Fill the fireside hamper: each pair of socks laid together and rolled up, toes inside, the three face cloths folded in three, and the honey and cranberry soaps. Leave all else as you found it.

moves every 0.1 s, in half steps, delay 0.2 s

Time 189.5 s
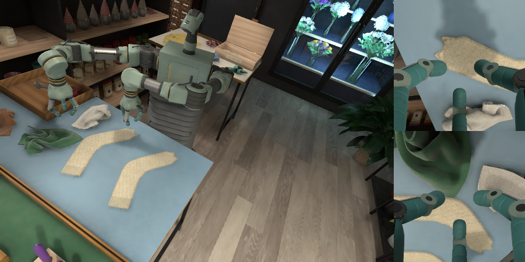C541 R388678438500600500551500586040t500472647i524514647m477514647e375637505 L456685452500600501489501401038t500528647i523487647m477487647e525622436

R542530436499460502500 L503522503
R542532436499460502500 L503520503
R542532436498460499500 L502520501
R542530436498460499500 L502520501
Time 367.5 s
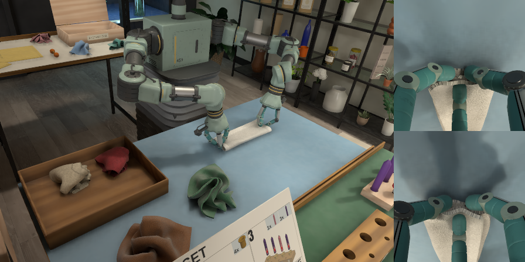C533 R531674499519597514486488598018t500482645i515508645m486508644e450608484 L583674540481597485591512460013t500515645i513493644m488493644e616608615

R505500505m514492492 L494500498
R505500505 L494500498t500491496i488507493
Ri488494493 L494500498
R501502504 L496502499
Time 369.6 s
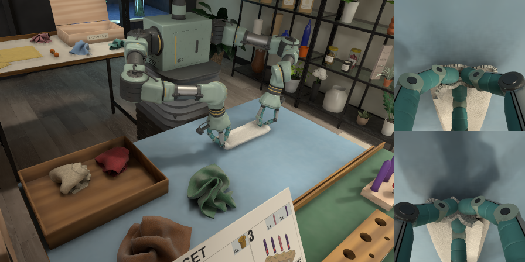C533 R533672500519597514486488598004t500489643i508503643m490505643e451608484 L581673538480597485591512460004t500510643i508495643m491495643e615608614

R499476502i497500499 L498478501
R499478502t500501500m505498498 L498480501i486508491m514507492
R499486502t500502499i496499498 L498486501t500489495
hold
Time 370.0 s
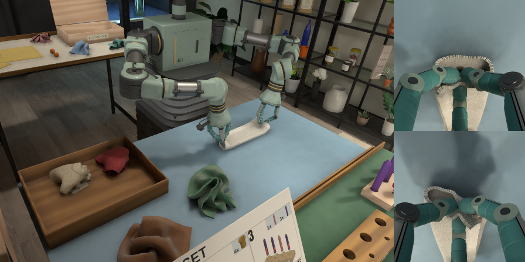C533 R533669501519597514486488598005t500488644i508503644m490505644e451606484 L581669538481597485591512460004t500511644i508496643m491496643e615606614

Ri495499498
Rt500502499 Lm515508491
Lt500489494i485509490
R498496501 L499494502
R499486502 L498484501
R499474502 L498472501
R499464502 L498464501
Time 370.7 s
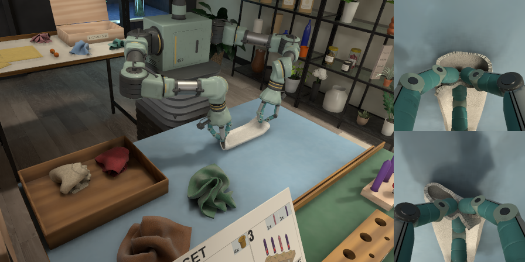C533 R533668501519597514486488598005t500489644i508503644m490505644e451605484 L581668538480597485591512460003t500510644i508495644m491495644e615605614

R498462501 L499462502
R498462501 L498462499
R499462502 L498462499
R499462502 L498462499
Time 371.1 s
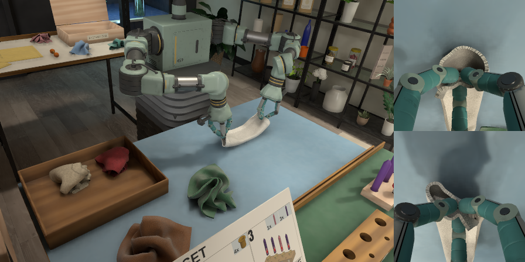C533 R533663501519597514486488598005t500489644i508503644m490505644e451602484 L581664538481597485591512460003t500510644i508495644m491495644e616602614

R499462502 L498462501
R499462502 L498462501
R499462502 L498462501
R499464502 L498462501
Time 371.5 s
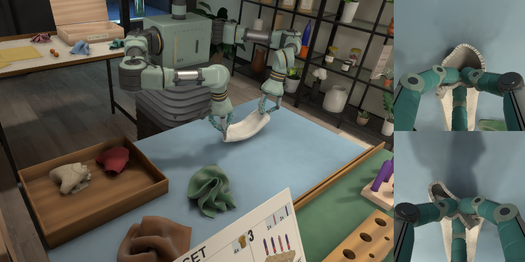C533 R533656501519597514486488598005t500489644i508503644m490505644e451598484 L581656538481597485591512460003t500510644i508495644m491495644e616598614

R499462502 L498462501
R499464502 L498462501
R499464502 L498466501
R498474501 L499474502
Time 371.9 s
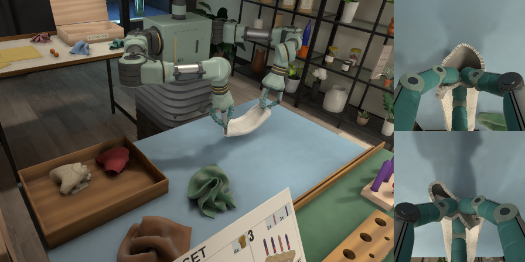C533 R533650501519597514486488598005t500489644i508503644m490505644e452594484 L581650538481597485591512460003t500510644i508495644m491495644e615595613

hold
hold
L498498501
hold
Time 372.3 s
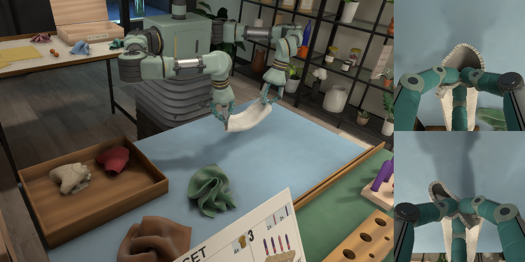C533 R533645501519597514486488598005t500489644i508503644m490505644e452592484 L581645538481597485591512460003t500510644i508495644m491495644e615592613

R496496499 L496496499
R485490487 L485490487
R472482473 L474480474
R461476462 L465474463
R458474457 L463472461
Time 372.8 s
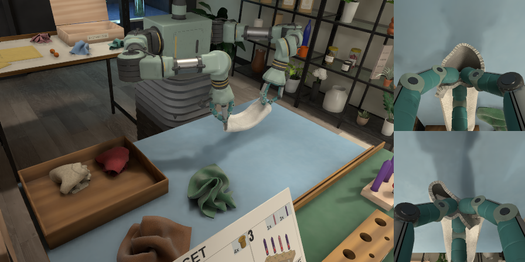C533 R532645500519597514486488598005t500489644i508503644m490505644e451591484 L580645537480597485591512460003t500510644i508495644m491495644e615592613

R458474457 L461474460
R459472460 L463474463
R461472460 L463474463
R463474463 L466474466
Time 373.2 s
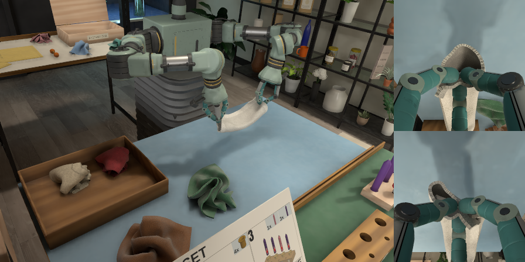C533 R525640492519597514486488598005t500489644i508503644m490505644e444589484 L573640529481597485591512460003t500510644i508495644m491495644e611589604

R474482474 L475482476
hold
hold
hold
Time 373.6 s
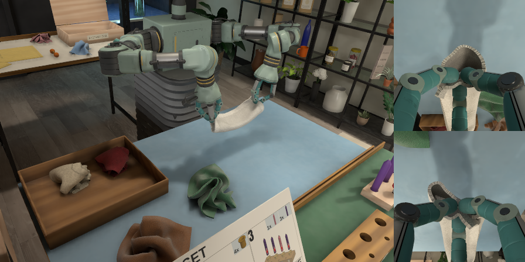C533 R519637485519597514486488598005t500489644i508503644m490505644e438587485 L567637523481597485591512460003t500510644i508495644m491495644e607587597

hold
hold
hold
R501498504
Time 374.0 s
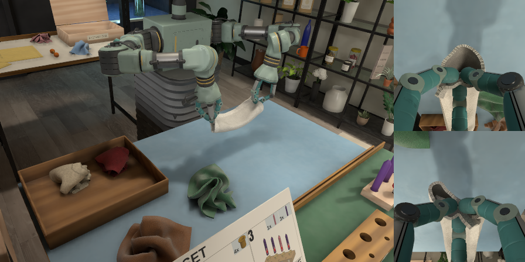C533 R519637485519597514486488598005t500489644i508503644m490505644e438587485 L568637523481597485591512460003t500510644i508495644m491495644e607587596

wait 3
L499496502
hold
B500498500
B500492500
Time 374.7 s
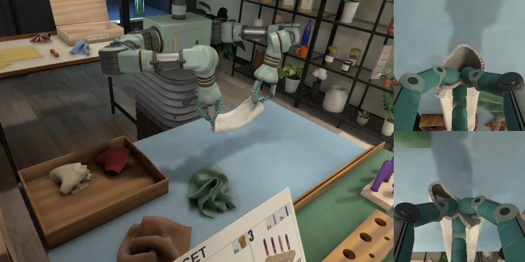C533 R519637485519597514486488598005t500489644i508503644m490505644e438587485 L568637523481597485591512460003t500510644i508495644m491495644e607587596

B500482500
B500472500
R491498495 B500463500
B500455500
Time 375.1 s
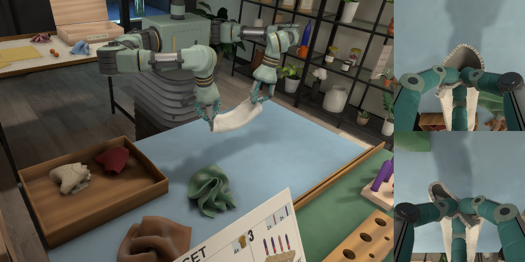C533 R517637484519597514486489598005t500489644i508503644m490505644e435587483 L565637521480597485591512460003t500510644i508495644m491495644e605587595

B500447500
B500441500
B500437500
B500433500
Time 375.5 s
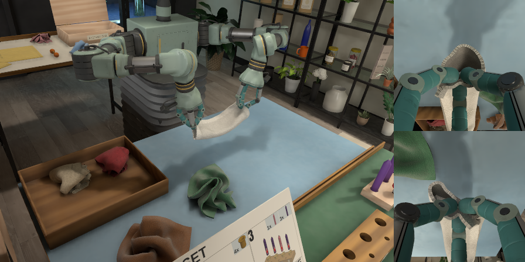C533 R500637471519597514486488598005t500489644i508503644m490505644e421587472 L549637509480597485591512460003t500510644i508495644m491495644e590586584

L498498501 B500431500
B500429500
B500430500
B500432500
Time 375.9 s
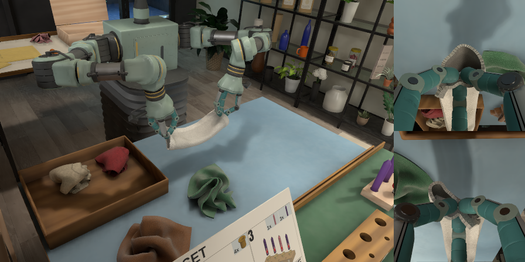C533 R478637454519597514486488598005t500489644i508503644m490505644e400587456 L527637492481597485591512460003t500510644i508495644m491495644e569587568

B500436499
B500440499
B500446500
B500453500
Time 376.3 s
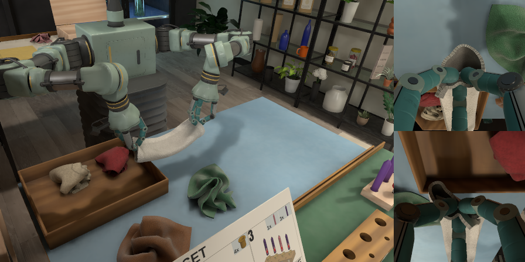C533 R458637439519597514486488598005t500489644i508503644m490505644e377587439 L507637477481597485591512460003t500510644i508495644m491495644e547587550

B500462500
B500470500
B500480500
B500489500
